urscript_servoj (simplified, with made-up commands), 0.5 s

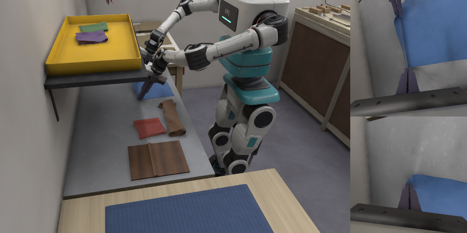R joints 64 62 -91 102 -129 44 -35, 538 -293 41, 50 13 -86, -87 2 -50, 3. L joints 74 2 -104 77 47 -61 -1, 539 -87 37, 47 -16 -87, -88 2 -48, 2. Torso joints 402. Base. Camera 657 1172 756, -19 -80 -56, -97 22 1
right: servoj([1.1102, 1.0846, -1.5851, 1.7866, -2.2496, 0.7621, -0.6193])
right: rq_move(250)
left: servoj([1.2905, 0.0264, -1.8222, 1.3468, 0.8170, -1.0612, -0.0232])
left: rq_move(250)
set_torso([0.402])
set_base([0.000, 0.000, 0.0000])

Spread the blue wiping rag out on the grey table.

right: servoj([1.0872, 1.0552, -1.5792, 1.7327, -2.2945, 0.7233, -0.6038])
right: rq_move(255)
left: servoj([1.2610, 0.0070, -1.8365, 1.2915, 0.7844, -1.0315, -0.0223])
left: rq_move(244)
set_base([0.000, 0.000, -0.0003])
